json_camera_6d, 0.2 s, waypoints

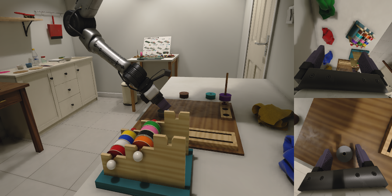R 69 24 759, 67 64 38, 20 33 -92, 65. L 135 -51 -15, 6 94 35, -95 -6 31, 94. Base. Camera 356, -6 -94 -35
{"right": {"position": [0.069, 0.024, 0.759], "rotation": [0.717, -0.691, -0.093, 0.201, 0.332, -0.921], "gripper": 0.065}, "left": {"position": [0.135, -0.051, -0.015], "rotation": [-0.316, 0.347, -0.883, -0.947, -0.061, 0.314], "gripper": 0.094}, "base": [0.000, 0.000, 0.000]}

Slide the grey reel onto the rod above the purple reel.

{"right": {"position": [0.070, 0.044, 0.767], "rotation": [0.717, -0.691, -0.093, 0.201, 0.332, -0.921], "gripper": 0.057}, "left": {"position": [0.135, -0.052, -0.015], "rotation": [-0.316, 0.347, -0.883, -0.947, -0.061, 0.315], "gripper": 0.094}, "base": [0.000, 0.000, 0.000]}
